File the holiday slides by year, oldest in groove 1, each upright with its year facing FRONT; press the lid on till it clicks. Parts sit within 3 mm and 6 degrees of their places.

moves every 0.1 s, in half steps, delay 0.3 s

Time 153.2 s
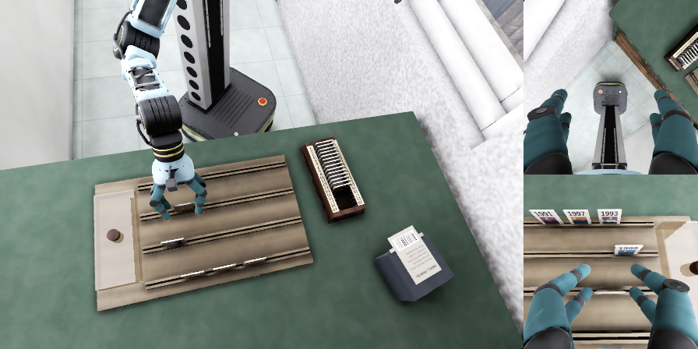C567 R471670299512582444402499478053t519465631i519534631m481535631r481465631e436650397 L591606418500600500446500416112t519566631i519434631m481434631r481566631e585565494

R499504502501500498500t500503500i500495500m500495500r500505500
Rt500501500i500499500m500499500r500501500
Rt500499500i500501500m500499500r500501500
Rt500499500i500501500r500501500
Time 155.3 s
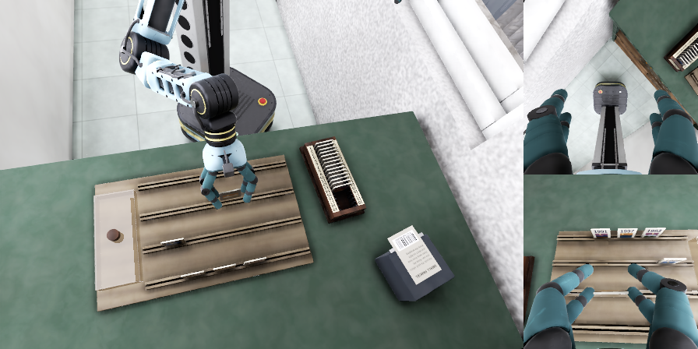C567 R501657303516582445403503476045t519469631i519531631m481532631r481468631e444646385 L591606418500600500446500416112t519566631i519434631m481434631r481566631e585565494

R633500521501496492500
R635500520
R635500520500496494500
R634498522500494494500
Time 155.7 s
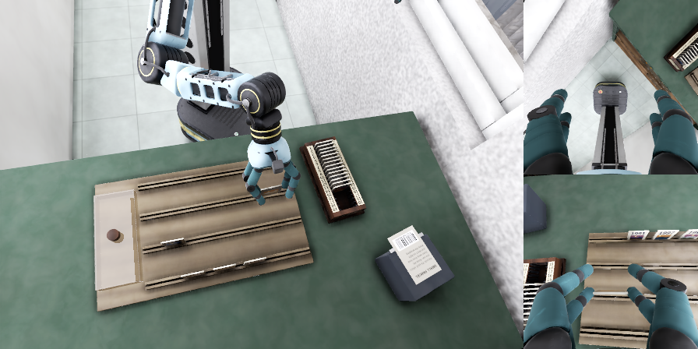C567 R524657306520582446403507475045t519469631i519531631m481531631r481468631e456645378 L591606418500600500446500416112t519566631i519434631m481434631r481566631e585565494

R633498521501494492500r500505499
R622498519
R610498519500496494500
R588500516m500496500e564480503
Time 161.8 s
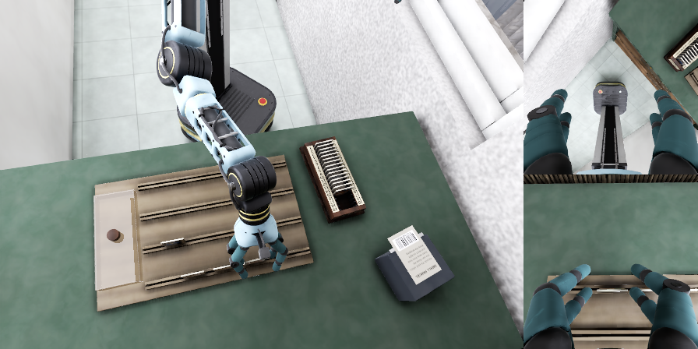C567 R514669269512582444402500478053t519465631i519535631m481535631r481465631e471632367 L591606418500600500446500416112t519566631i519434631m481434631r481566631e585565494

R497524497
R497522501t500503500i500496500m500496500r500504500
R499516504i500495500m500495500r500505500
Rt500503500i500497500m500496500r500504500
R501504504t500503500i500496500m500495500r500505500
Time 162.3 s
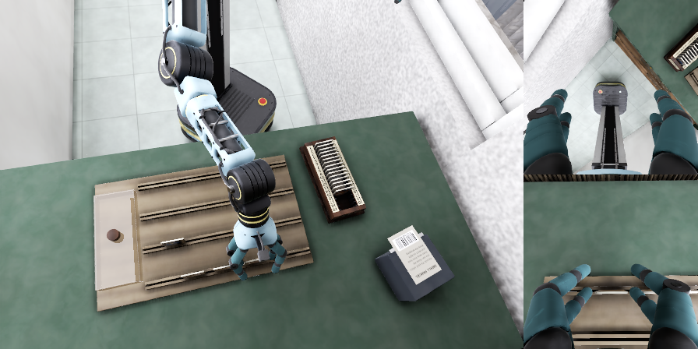C567 R514671268512582444402500478053t519465631i519535631m481535631r481465631e472632367 L591606418500600500446500416112t519566631i519434631m481434631r481566631e585565494

Rt500506499i500491498m500491498r500509498
Rt500500501i500501500m500499500r500501500
Rt500498500i500503500
hold
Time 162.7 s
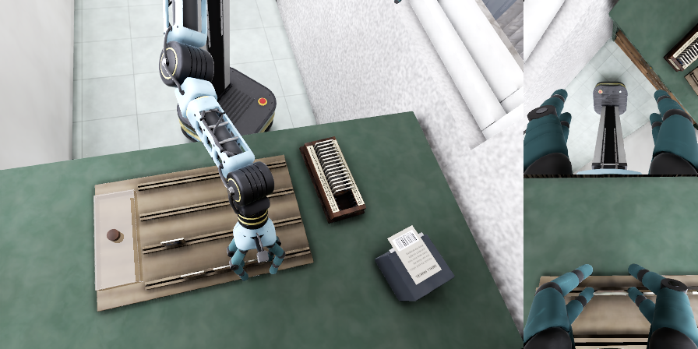C567 R514673268512582444402500478046t519469631i519531631m481532631r481468631e472632367 L591606418500600500446500416112t519566631i519434631m481434631r481566631e585565494

Rt500499500
hold
R499494504
R499482504m500498500
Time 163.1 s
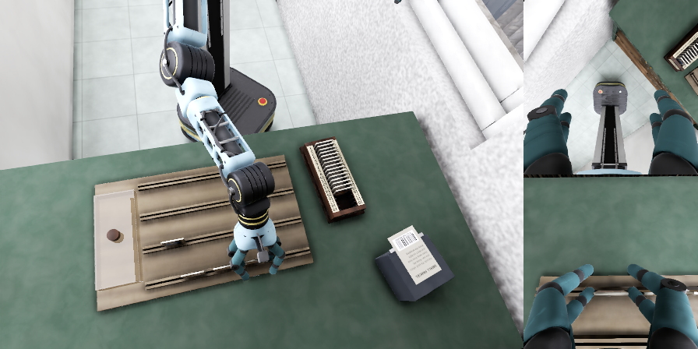C567 R514674268512582444402500478046t519469631i519531631m481532631r481468631e472632367 L591606418500600500446500416112t519566631i519434631m481434631r481566631e585565494

R499460504r500502500
R501438504
R507428509
R519428517
R543444534501498496500m500497500r500503500
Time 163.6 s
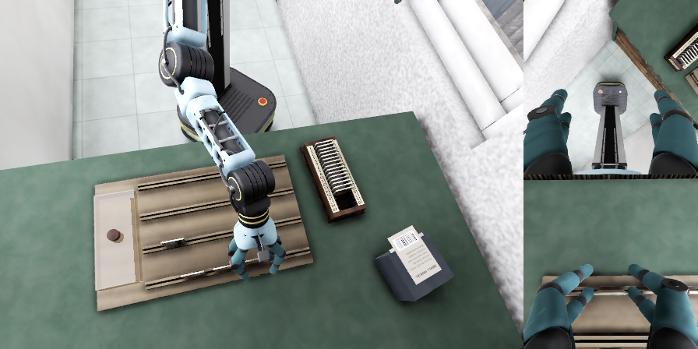C567 R514671268512582444402500478046t519469631i519531631m481532631r481468631e471632367 L591606418500600500446500416112t519566631i519434631m481434631r481566631e585565494

R566466553502498494500
R584484568502496494500e518516508
R593494573500496494500e524518510
R598500577500496494500r500503499
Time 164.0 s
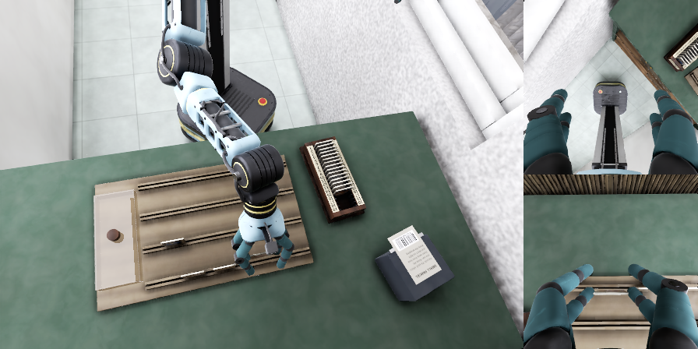C567 R518659270513582444402500478046t519469631i519531631m481532631r481468631e472630366 L591606418500600500446500416112t519566631i519434631m481434631r481566631e585565494

R598502577503496492500
R598502577503496492500
R598502577503494492500r500503499
R596500576503496492500m500496500
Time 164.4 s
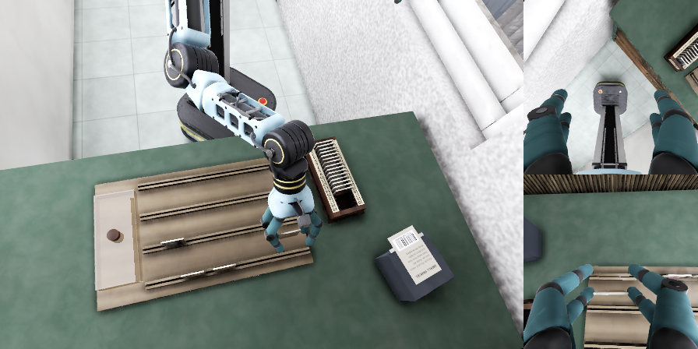C567 R533657282517582445403504476046t519469631i519531631m481532631r481468631e475633368 L591606418500600500446500416112t519566631i519434631m481434631r481566631e585565494

R596500576503496492500m500496499
R591498572503496492500
R583498565500496494500r500504500e545500516
R568500553500496494500r500504500e537498511
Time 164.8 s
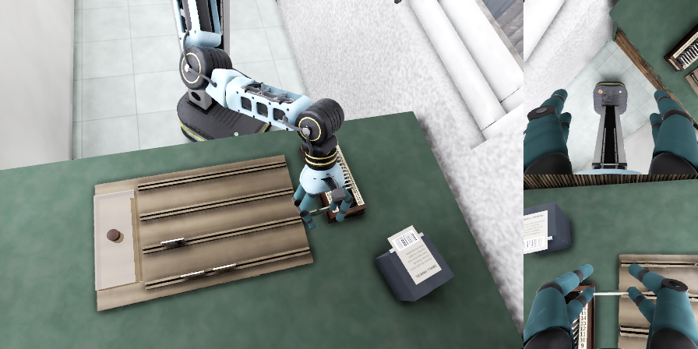C567 R551657295522582446404508474046t519469631i519531631m481532631r481469631e483637371 L591606418500600500446500416112t519566631i519434631m481434631r481566631e585565494

R551504541
R532508528
R517512517
R507510509
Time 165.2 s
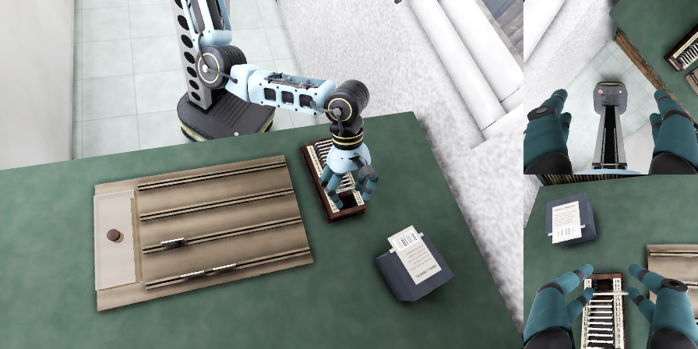C567 R566657306526581447405512472046t519469631i519531631m481531631r481468631e490638374 L591606418500600500446500416112t519566631i519434631m481434631r481566631e585565494

hold
Rr500505500
hold
Rm500496500
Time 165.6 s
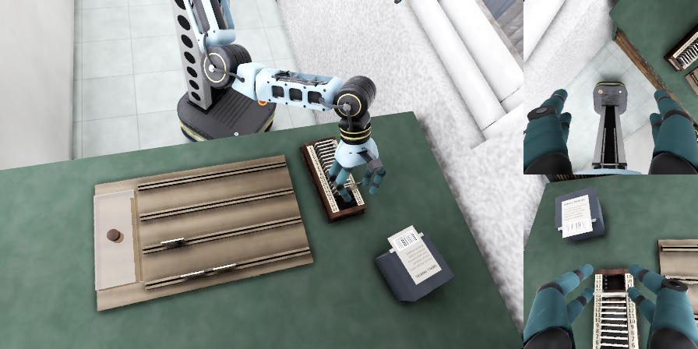C567 R570659310527581448405513472046t519469631i519531631m481531631r481468631e493639376 L591606418500600500446500416112t519566631i519434631m481434631r481566631e585565494

R499502502
R497514501
R497530503501500498500m500495499
R497536503r500504499
R499532504
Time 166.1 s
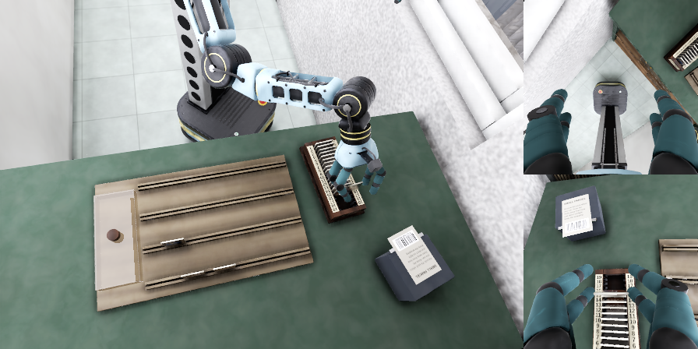C567 R571659310527581448405513471046t519469631i519531631m481532631r481469631e493639376 L591606418500600500446500416112t519566631i519434631m481434631r481566631e585565494

R497522501
R493514502
R491508501r500505499
R491504501
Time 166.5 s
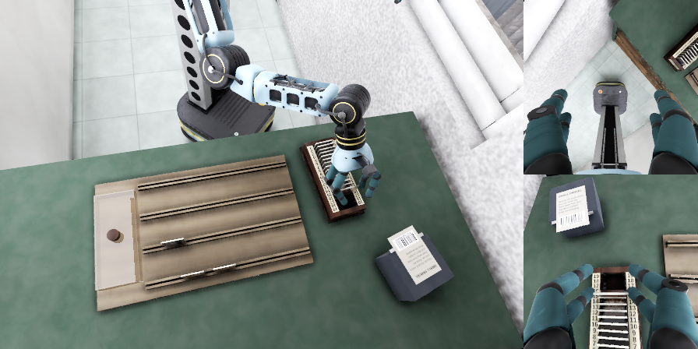C567 R570665310527581448405514472046t519469631i519531631m481531631r481469631e492640377 L591606418500600500446500416112t519566631i519434631m481434631r481566631e585565494

R496506501499500502500
R499510502498500506500
R505518504496500511500
R510524508494500517500t500497500i500503501m500498500r500503500
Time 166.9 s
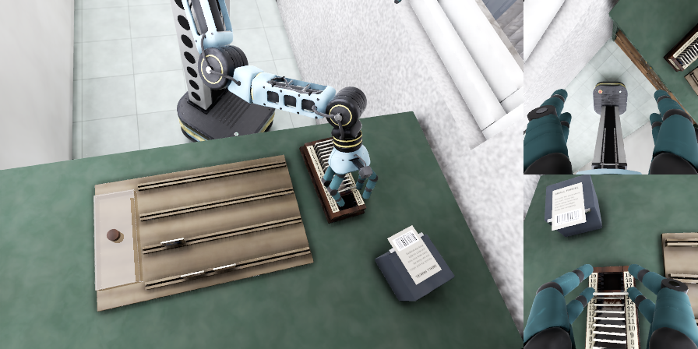C567 R569666309528581448405514471046t519469631i519531631m481531631r481469631e491641377 L591606418500600500446500416112t519566631i519434631m481434631r481566631e585565494

R511526506493500519500m500499500r500502500
R510526508494500517500i500502500r500502499
R506518506496498511500t500497500i500504500m500503500r500499499
Rt500497500m500504500r500498500
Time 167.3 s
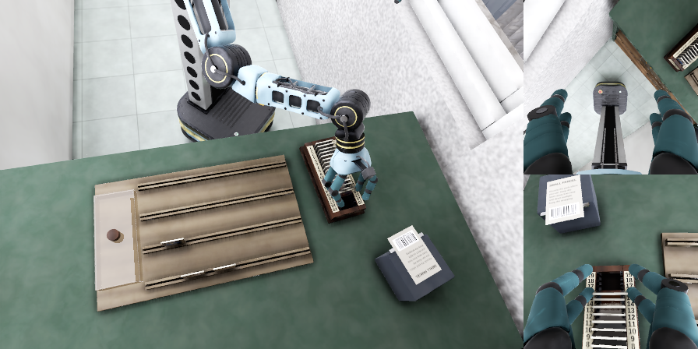C567 R570669310522582447404507471049t519468631i519532631m481531631r481468631e493641377 L591606418500600500446500416112t519566631i519434631m481434631r481566631e585565494

Rm500504500r500498500
R499500502500500500500i500501500m500503500r500497500
hold
Rr500498500
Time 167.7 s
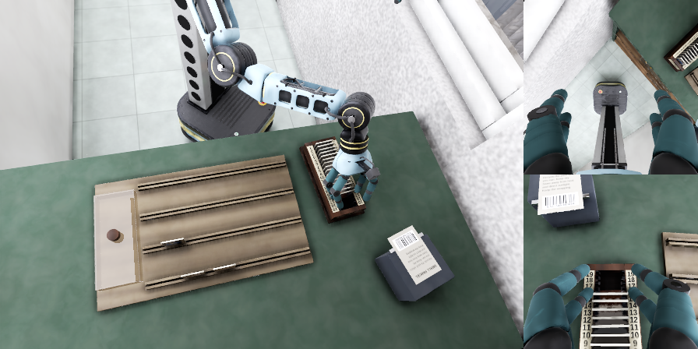C567 R571672310517582445404500471056t519464631i519536631m481534631r481466631e496640378 L591606418500600500446500416112t519566631i519434631m481434631r481566631e585565494

Rm500501500
R499500504
hold
Rt500501500i500499500m500499500r500501500
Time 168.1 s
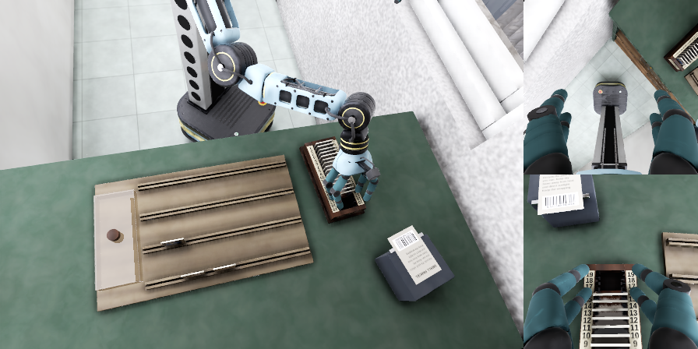C567 R571672310517582445404500471057t519464631i519536631m481536631r481464631e496640378 L591606418500600500446500416112t519566631i519434631m481434631r481566631e585565494

R499496502t500504500i500495500m500494500r500505500
R499490502t500501500i500499500m500499500r500501500
R497474501
R494460500
R476456490
R451464477500502500500
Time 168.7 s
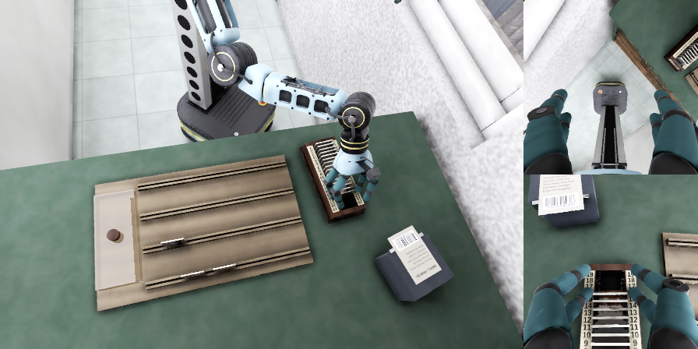C567 R571672310517582445404500471052t519466631i519534631m481533631r481466631e496639378 L591606418500600500446500416112t519566631i519434631m481434631r481566631e585565494

R423478460e449496476
R403490451500502500500e433500474
R389496442500504500500e424498475
R383500440
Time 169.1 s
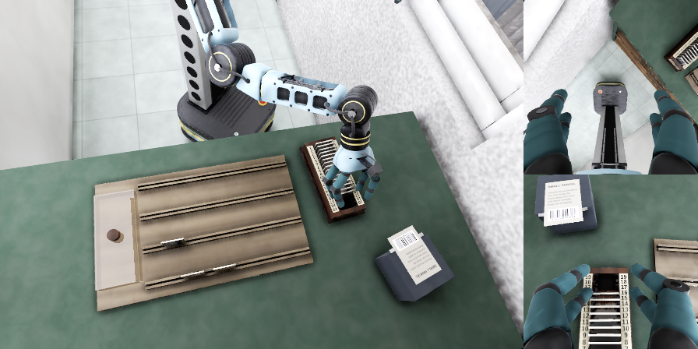C567 R568665308517582445404500471054t519465631i519535631m481535631r481465631e494639376 L591606418500600500446500416112t519566631i519434631m481434631r481566631e585565494

R383500440
R383500440499504502500
R381498439
R381500439500504500500
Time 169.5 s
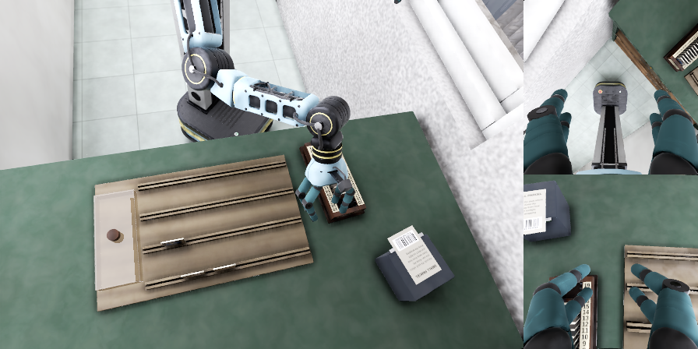C567 R550664298516582445404501472054t519465631i519535631m481535631r481465631e481639372 L591606418500600500446500416112t519566631i519434631m481434631r481566631e585565494

R381500439500504500500
R381500439
R383498440499504502500e453474490
R383498442e455472489
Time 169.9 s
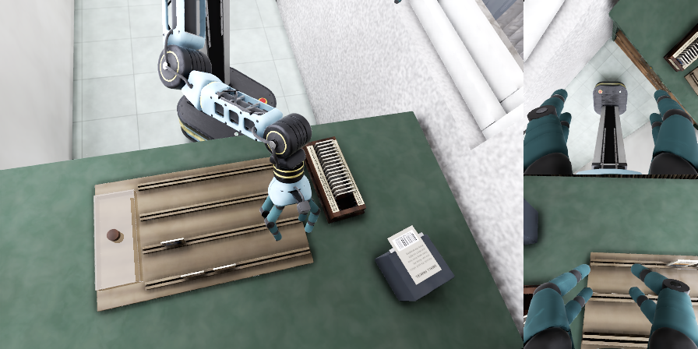C567 R529664287515582445403500474054t519465631i519535631m481535631r481465631e468638370 L591606418500600500446500416112t519566631i519434631m481434631r481566631e585565494

R381498441499504502500e463470489
R381500441500504500500e472470488
R388500444
R399502450
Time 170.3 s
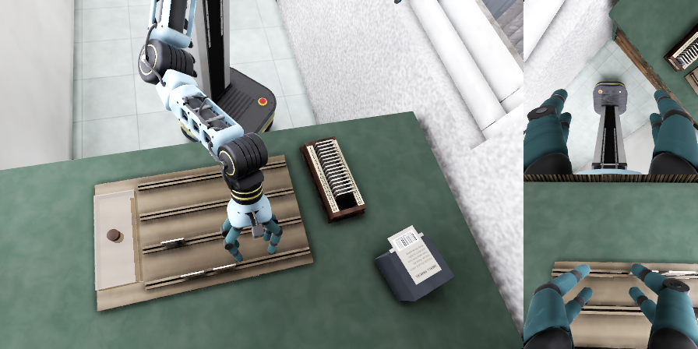C567 R509664276514582445403500476054t519465631i519535631m481535631r481465631e459634369 L591606418500600500446500416112t519566631i519434631m481434631r481566631e585565494

R418506461497504501500
R438514470
R460524482
R477530492
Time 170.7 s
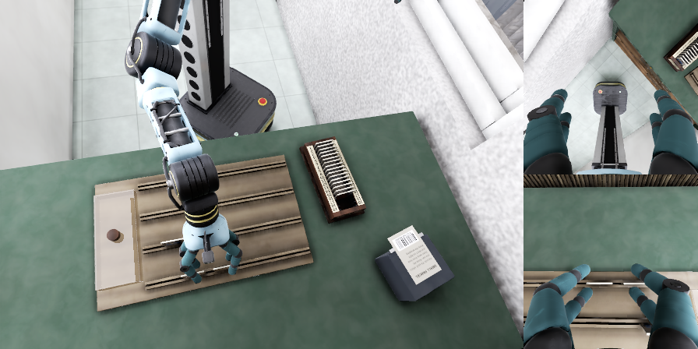C567 R489664265514582445403501477054t519465631i519535631m481535631r481465631e455629367 L591606418500600500446500416112t519566631i519434631m481434631r481566631e585565494

R492526499
R497514503
hold
R501500504500500500500
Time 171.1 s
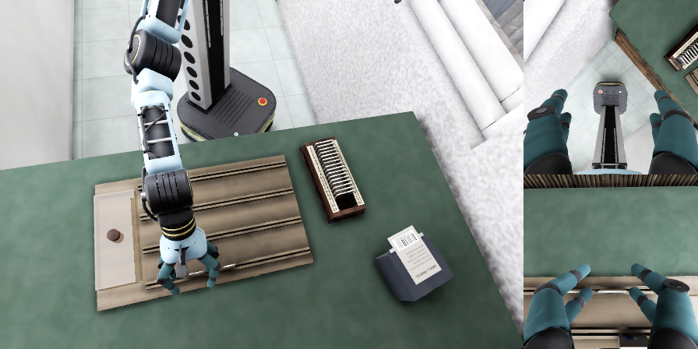C567 R480667260513582444402500478054t519465631i519535631m481535631r481465631e455627366 L591606418500600500446500416112t519566631i519434631m481434631r481566631e585565494

hold
hold
R499508504
R499518504
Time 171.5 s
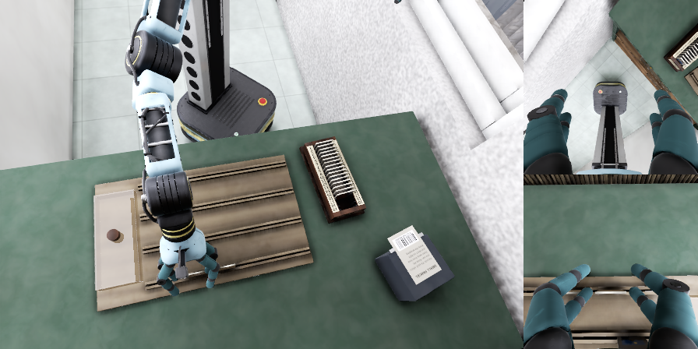C567 R480669260512582444402500479054t519465631i519535631m481535631r481465631e456628366 L591606418500600500446500416112t519566631i519434631m481434631r481566631e585565494

R499524504
R501522504t500504500i500496500m500496500r500504500
R501516504i500494500m500495500r500505500
R499508504i500497500m500497500r500503500
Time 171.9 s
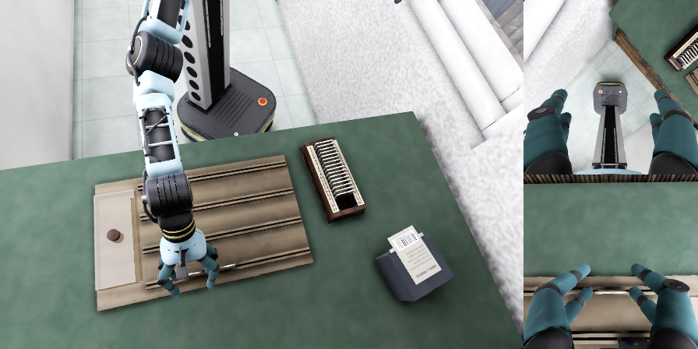C567 R480670260512582444402500479054t519465631i519535631m481535631r481465631e456628366 L591606418500600500446500416112t519566631i519434631m481434631r481566631e585565494

Rt500503500i500496500m500495500r500504500
Rt500501500i500500499m500499500r500501500
Ri500501500
Ri500501500
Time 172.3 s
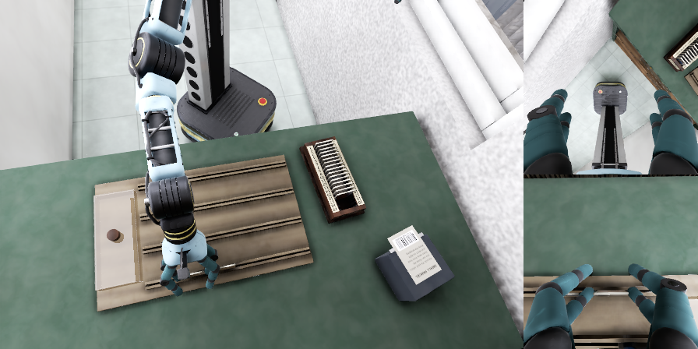C567 R480674260512582444402500479047t519468631i519531631m481532631r481468631e457629367 L591606418500600500446500416112t519566631i519434631m481434631r481566631e585565494

Rm500499500
Rr500502500
R501490504m500498500
R501478504
R501454504
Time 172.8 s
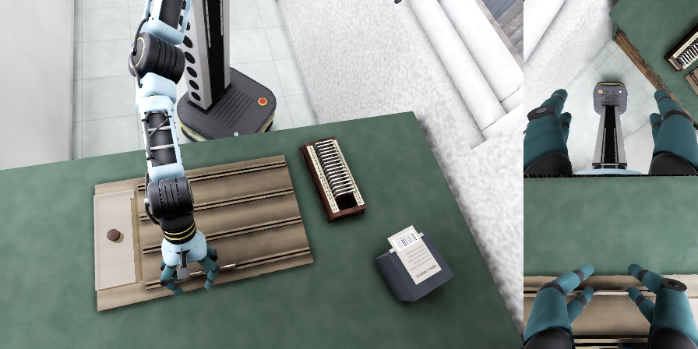C567 R480674260512582444402500479045t519469631i519531631m481532631r481468631e457629367 L591606418500600500446500416112t519566631i519434631m481434631r481566631e585565494

R502434505
R511426510r500503501
R525432519501500498500m500497500
R554450534501498498500r500503500
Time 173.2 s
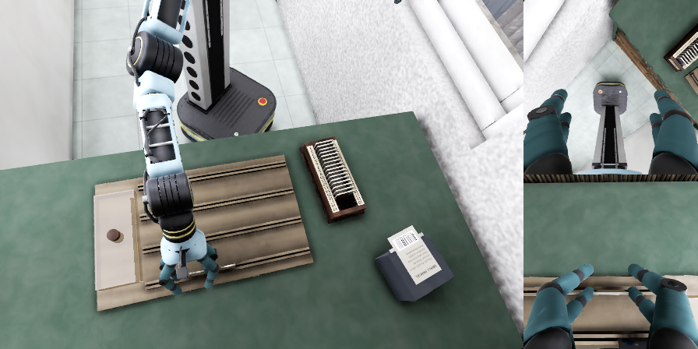C567 R480669260512582444402500479045t519469631i519531631m481532631r481468631e456628366 L591606418500600500446500416112t519566631i519434631m481434631r481566631e585565494

R582470545501498496500
R602488555502496494500m500497499e513518507
R609496559
R610500560502496494500r500503499
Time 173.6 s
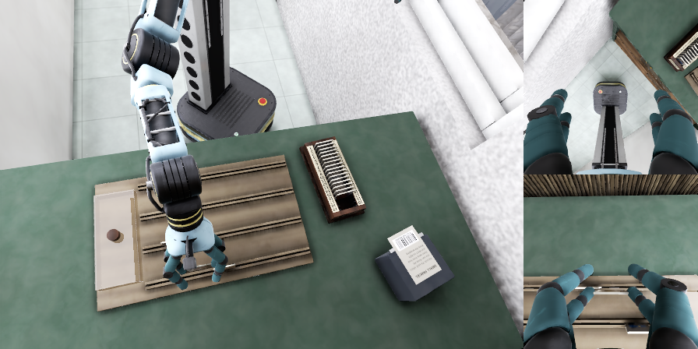C567 R486658264513582444402500478045t519469631i519531631m481532631r481468632e455627366 L591606418500600500446500416112t519566631i519434631m481434631r481566631e585565494

R610502562502496494500
R609502559500496494500m500497500
R609500559500496494500m500496500
R609500559502496494500
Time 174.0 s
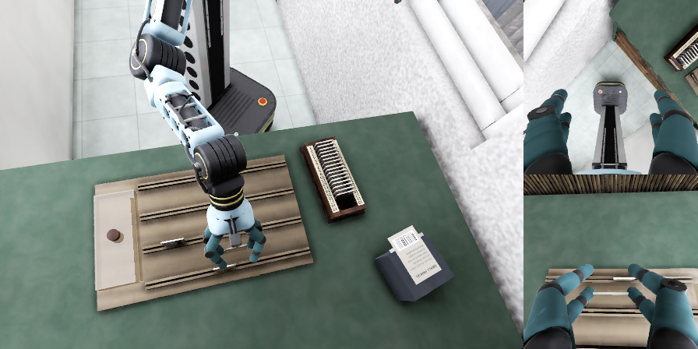C567 R505657273516582445403503477045t519469631i519531631m481532631r481468631e457630368 L591606418500600500446500416112t519566631i519434631m481434631r481566631e585565494

R609500559502496494500
R609500559502498494500r500504499
R609500559500498494500e560508504
R609500559502496494500e562504505
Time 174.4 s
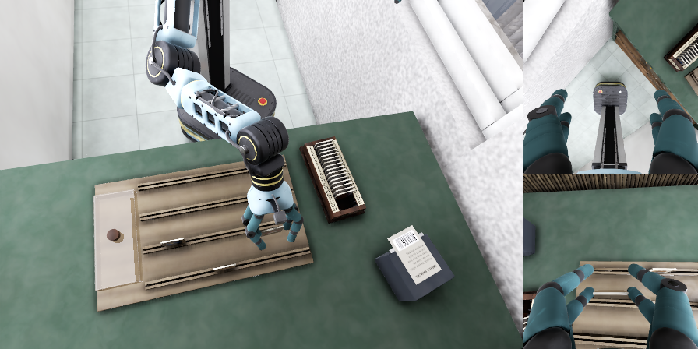C567 R524657283519582446403506475045t519469631i519531631m481531631r481468631e464635369 L591606418500600500446500416112t519566631i519434631m481434631r481566631e585565494

R609500559502496494500e565502508
R609498559502496494500m500496499r500504500
R607498558500496494500
R599498556
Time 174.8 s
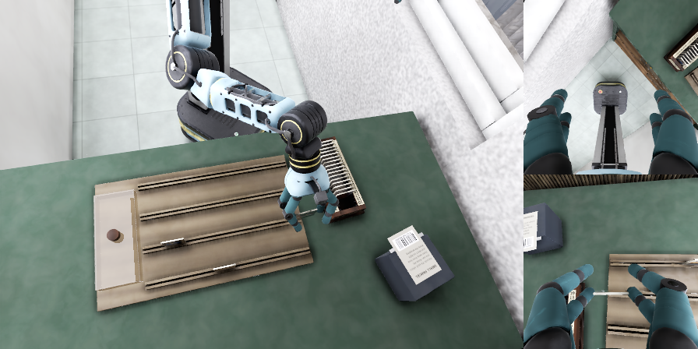C567 R543657293522582447404509474045t519469631i519531631m481532631r481469631e474637370 L591606418500600500446500416112t519566631i519434631m481434631r481566631e585565494

R588498550499498496500m500496499
R571500540501498496500
R551504530
R531508519
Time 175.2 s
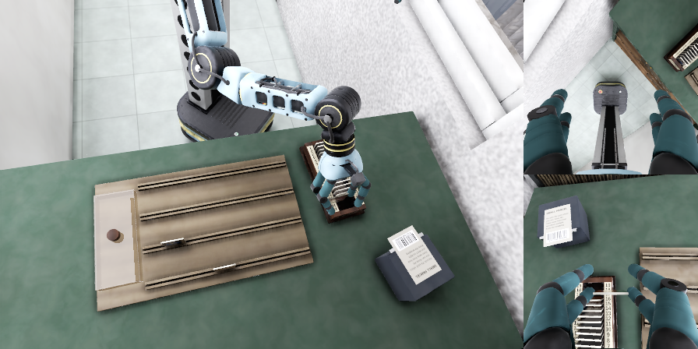C567 R562657303525581448405512472045t519469631i519531631m481531631r481468631e486637372 L591606418500600500446500416112t519566631i519434631m481434631r481566631e585565494

R515512512r500505499
hold
R501506504m500496500
Rm500495500
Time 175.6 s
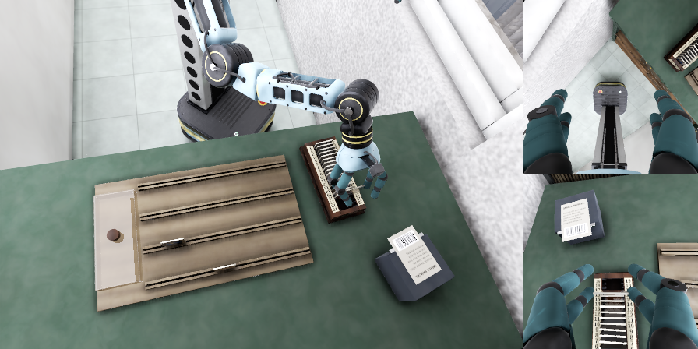C567 R571658307527581448405513472045t519469631i519531631m481531631r481468631e494636374 L591606418500600500446500416112t519566631i519434631m481434631r481566631e585565494

hold
hold
R499518504
R499536504
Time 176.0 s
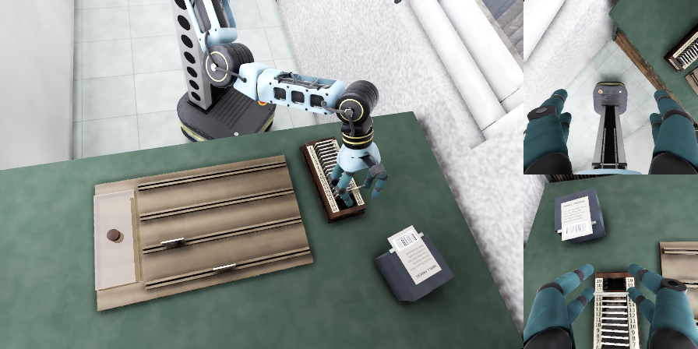C567 R571659307527581449405514472045t519469631i519531631m481532631r481469631e494637375 L591606418500600500446500416112t519566631i519434631m481434631r481566631e585565494

R499540502
R497532501498500499500r500505500
R496520501
R491510501
R491504501
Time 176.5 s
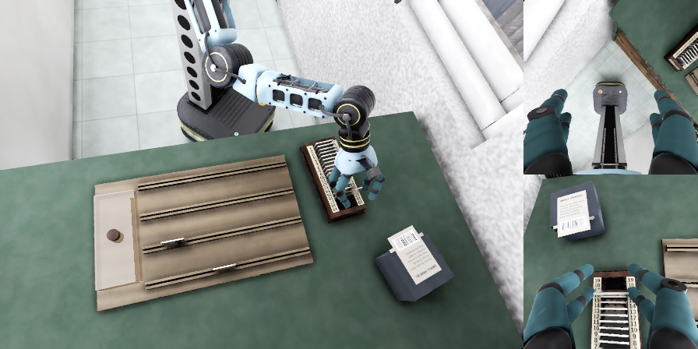C567 R571663307527581449405514472045t519469631i519531631m481532631r481469631e494638376 L591606418500600500446500416112t519566631i519434631m481434631r481566631e585565494

R491504501m500494499
R495508502499500502500r500505499
R501514503498500506500
R507520505495500513500
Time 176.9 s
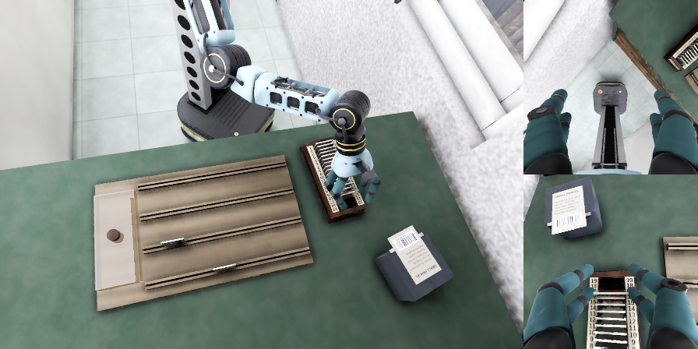C567 R570666307527581448405514472045t519469631i519531631m481531631r481469631e492640376 L591606418500600500446500416112t519566631i519434631m481434631r481566631e585565494

R511524506493500519500t500496500i500504500m500499500r500503499
R511526506493500519500m500500499r500502499
R510524508495500515500t500495500i500505500m500503500r500500499
R504516506m500503500
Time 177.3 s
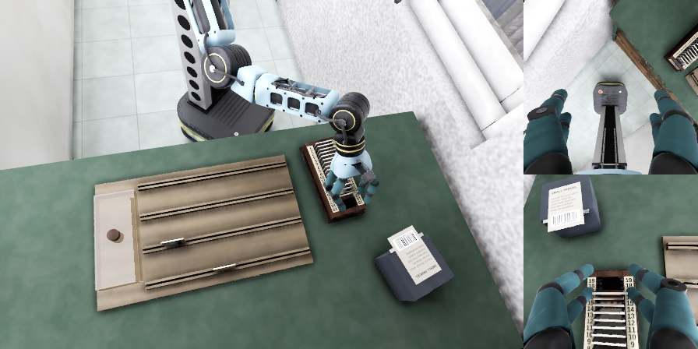C567 R571668307525581447405511471045t519469631i519531631m481530631r481468631e493639377 L591606418500600500446500416112t519566631i519434631m481434631r481566631e585565494

R501506504499500504500m500503500r500499500
R501502504m500503500r500497500
Rm500503500
Rr500497500
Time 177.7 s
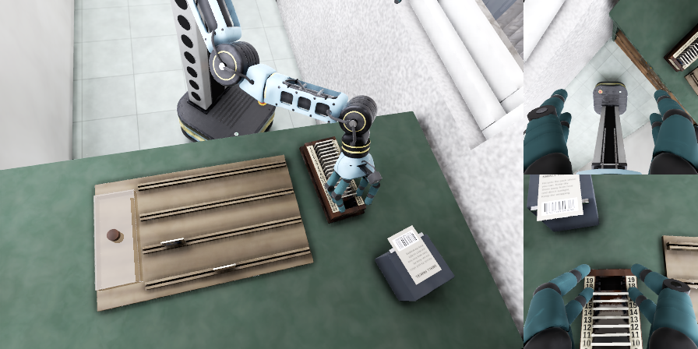C567 R572672307517582445404500471055t519464631i519535631m481533631r481467631e497638378 L591606418500600500446500416112t519566631i519434631m481434631r481566631e585565494

hold
hold
R499494502t500501500i500499500m500499500r500501500
R499484502
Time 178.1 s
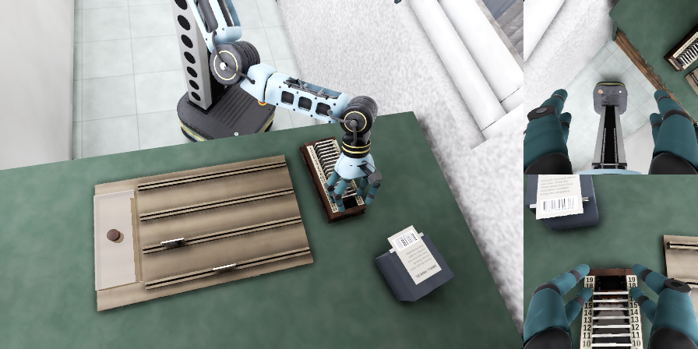C567 R572672308517582445404500471056t519464631i519536631m481536631r481464631e498638378 L591606418500600500446500416112t519566631i519434631m481434631r481566631e585565494

R496468501e500486489
R490456499e495484485
R469458485
R445468470500502500500
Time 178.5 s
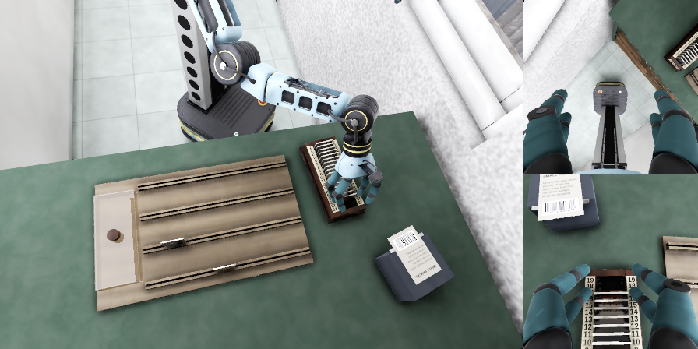C567 R572671308517582445404500471055t519464631i519536631m481536631r481465631e498638378 L591606418500600500446500416112t519566631i519434631m481434631r481566631e585565494

R420482457
R404490447500502500500
R395496442500504500500
R391498441
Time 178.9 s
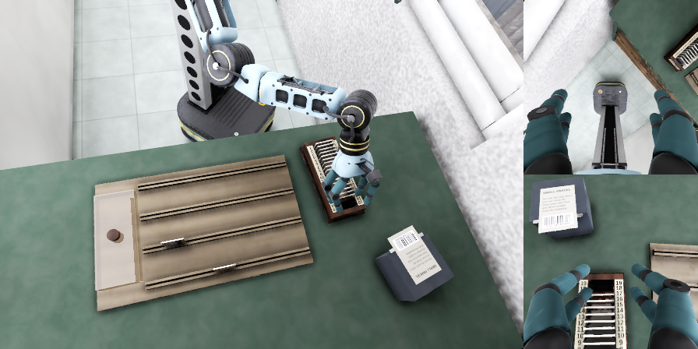C567 R566664304516582445404500472055t519465631i519536631m481535631r481465631e494636375 L591606418500600500446500416112t519566631i519434631m481434631r481566631e585565494

R391500441500504500500e433492481
R391500443
R391500441499504502500
R391500441
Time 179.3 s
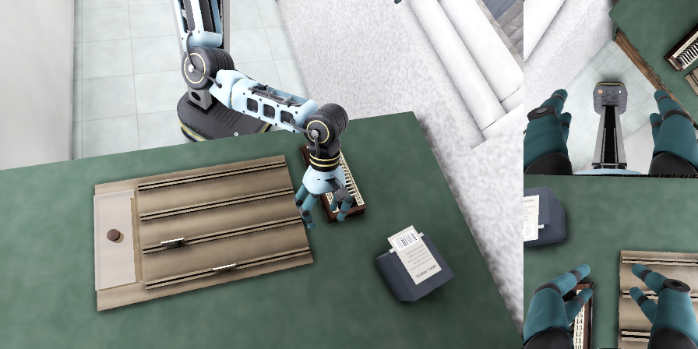C567 R548663294516582445404501473055t519465631i519536631m481535631r481465631e483637371 L591606418500600500446500416112t519566631i519434631m481434631r481566631e585565494

R391500441500504500500
R391500443500504500500
R391500443
R393500443499504502500
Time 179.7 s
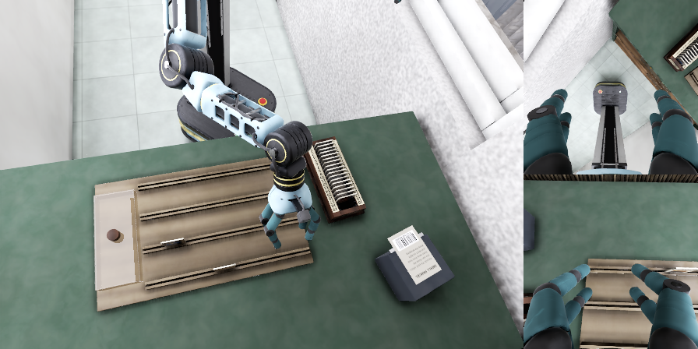C567 R529664283515582444403500475055t519465631i519536631m481535631r481465631e471635369 L591606418500600500446500416112t519566631i519434631m481434631r481566631e585565494

R400500446
R411502452
R430510463500502500500e488476492
R446518473
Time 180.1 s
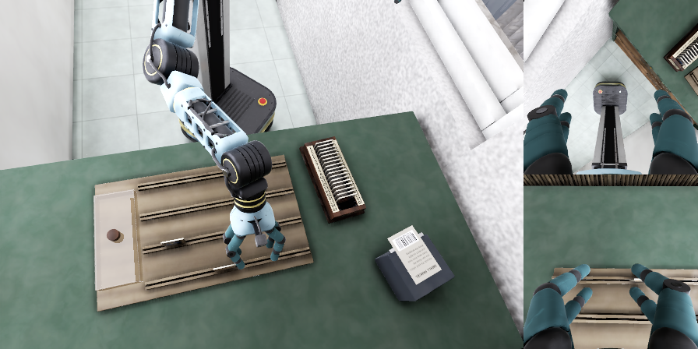C567 R510664272513582444403500477055t519465631i519536631m481535631r481465631e464632367 L591606418500600500446500416112t519566631i519434631m481434631r481566631e585565494

R465524486
R481528493
hold
R499512504
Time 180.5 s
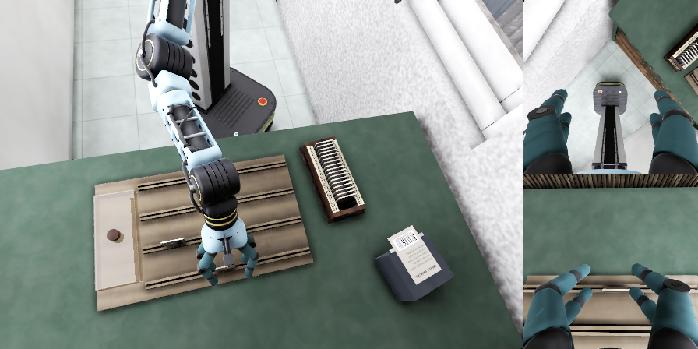C567 R498666265513582445403501478055t519465631i519536631m481535631r481465631e461629366 L591606418500600500446500416112t519566631i519434631m481434631r481566631e585565494

hold
R499500504
hold
R499500504
